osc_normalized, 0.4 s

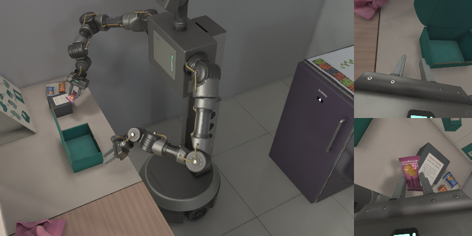R 521 -349 134, 39 -7 -92, 65 -69 33, 35. L 538 153 109, 73 -23 -64, -30 -95 0, 36. Base. Camera 854 1274 1457, -39 -61 -69, -86 51 3

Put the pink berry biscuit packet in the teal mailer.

[0.121, 0.566, 0.004, 0.157, -0.063, -0.330, 0.40, 0.000, 0.000, 0.000, 0.000, 0.000, 0.000, 0.35, 0.000, 0.000, 0.000]
